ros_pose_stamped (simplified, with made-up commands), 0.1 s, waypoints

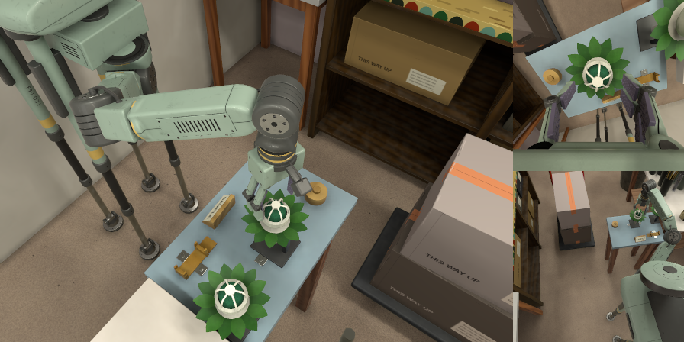R 768 -149 1038, 0 0 -100, -40 -92 0, 76. Base. Camera 960 -496 1669, -33 49 -81, 84 54 -1
pose: {position: {x: 0.7677, y: -0.1485, z: 1.0380}, orientation: {x: 0.979, y: -0.206, z: 0.001, w: 0.002}}
gripper: {position: 0.0760}
base: {forward: 0.0000, left: 0.0000, turn_left: 0.000}

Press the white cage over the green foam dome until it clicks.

pose: {position: {x: 0.7253, y: -0.1384, z: 1.0968}, orientation: {x: 0.979, y: -0.206, z: 0.000, w: 0.002}}
base: {forward: -0.0001, left: 0.0000, turn_left: 0.000}
